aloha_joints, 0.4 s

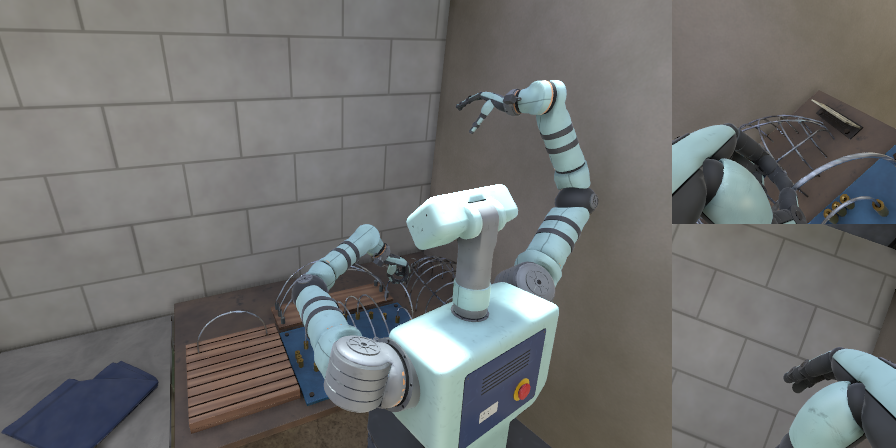R joints 137 97 -60 90 -118 99 -160, 378 -353 687, 62 35 -70, 78 -29 55, 81, tips 13 -10 103, 18 89 104, 3 90 105. L joints 90 10 -61 65 129 -79 -10, 416 -189 176, -15 -5 -99, 20 98 -7, 0, tips 15 -33 90, 16 -43 91, 5 -38 53. Torso joints 290. Base. Camera -331 513 827, 78 -48 -40, -53 -85 0
[1.562, 0.176, -1.060, 1.142, 2.244, -1.376, -0.176, 0.00, 0.015, -0.033, 0.090, 0.016, -0.043, 0.091, 0.005, -0.038, 0.053, 2.387, 1.700, -1.046, 1.574, -2.060, 1.731, -2.786, 1.00, 0.013, -0.010, 0.103, 0.018, 0.089, 0.104, 0.003, 0.090, 0.105, 0.290, 0.000, 0.000, 0.000]

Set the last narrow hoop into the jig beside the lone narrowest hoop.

[1.481, 0.138, -1.100, 1.105, 2.183, -1.308, -0.275, 0.00, 0.018, -0.051, 0.078, 0.020, -0.027, 0.079, 0.005, -0.038, 0.053, 2.385, 1.702, -1.046, 1.575, -2.058, 1.728, -2.785, 1.00, 0.013, -0.010, 0.103, 0.018, 0.089, 0.104, 0.003, 0.090, 0.105, 0.290, 0.000, 0.000, 0.000]
